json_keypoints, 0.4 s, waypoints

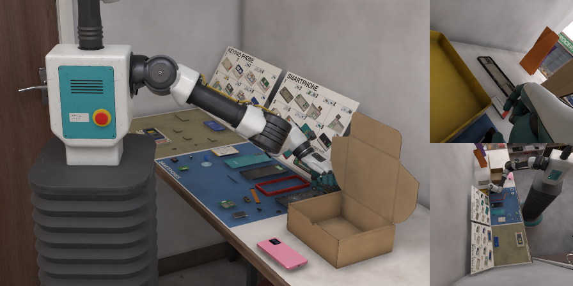R 166 -698 26, -20 -16 -97, -59 -77 25, 22, tips 17 21 107, 17 73 107, 6 44 75, -10 40 66, -22 39 60. Base. Camera -1699 -310 956, 93 -1 -38, -1 -100 1
{"arm": {"points": [189.7, -677.9, 142.2, 178.5, -681.2, 20.9, 153.5, -713.9, 31.6], "thumb": [16.5, 20.7, 106.5], "index": [16.5, 72.8, 107.4], "middle": [6.3, 43.6, 74.8], "ring": [-9.8, 40.2, 66.5], "little": [-21.6, 39.0, 60.1]}, "base": [0.0, 0.0, 0.000]}

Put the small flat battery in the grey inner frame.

{"arm": {"points": [174.3, -731.5, 137.8, 170.7, -709.3, 18.1, 142.0, -740.5, 20.7], "thumb": [16.6, 20.8, 106.7], "index": [16.3, 73.6, 107.6], "middle": [6.1, 43.6, 75.2], "ring": [-9.9, 40.1, 66.9], "little": [-21.3, 39.2, 60.4]}}
